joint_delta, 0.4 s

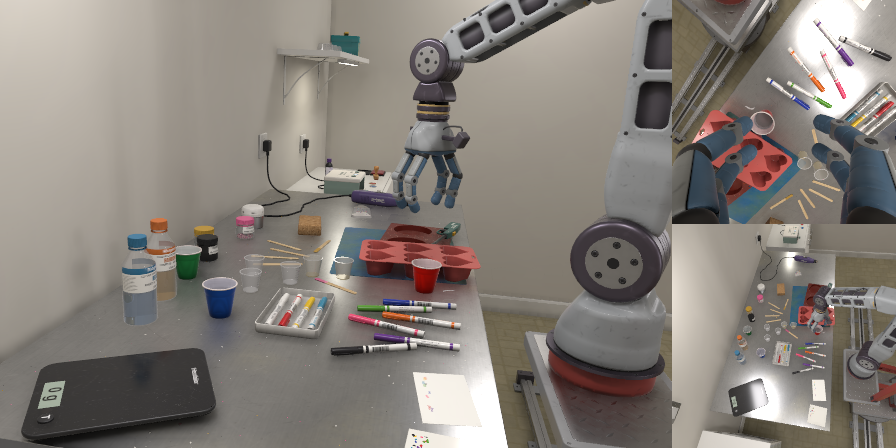R joints 26 -6 125 0 61 -69, 605 -149 204, -1 1 -100, 73 68 0, 66, tips 18 -42 147, 18 41 147, -18 41 147, -18 -41 147. Torso joints 357. Base. Camera 605 890 423, 15 -95 -26, -98 -17 5

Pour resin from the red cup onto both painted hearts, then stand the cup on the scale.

R553547534499418617497t500502500i500500500m500500500r500500500
